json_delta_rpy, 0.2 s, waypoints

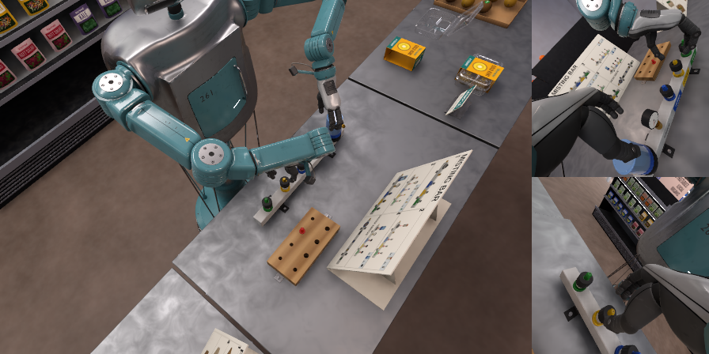R 391 -39 131, -1 0 -100, -94 -34 0, 44, tips 15 17 124, 21 76 125, 4 76 125. L 389 200 179, 0 1 -100, -89 47 0, 65, tips 15 -7 124, 21 -86 125, 4 -87 125. Base. Camera 775 -449 1049, -39 35 -85, 76 64 -9

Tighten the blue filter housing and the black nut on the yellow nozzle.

{"right": {"position": {"x": 0.7, "y": 8.5, "z": -10.0}, "rotation": {"roll": 0.0, "pitch": 0.0, "yaw": 16.0}, "thumb": {"thumb_x": 0.1, "thumb_y": 0.1, "thumb_z": 0.0}, "index": {"index_x": 0.0, "index_y": 0.2, "index_z": 0.0}, "middle": {"middle_x": 0.0, "middle_y": 0.1, "middle_z": 0.0}}, "left": {"position": {"x": 0.8, "y": 17.7, "z": 0.0}, "rotation": {"roll": -0.4, "pitch": -0.3, "yaw": 17.0}, "grip": 0.68, "thumb": {"thumb_x": 0.2, "thumb_y": 0.2, "thumb_z": -0.1}, "index": {"index_x": 0.0, "index_y": -0.2, "index_z": 0.0}, "middle": {"middle_x": 0.1, "middle_y": -0.5, "middle_z": 0.2}}}
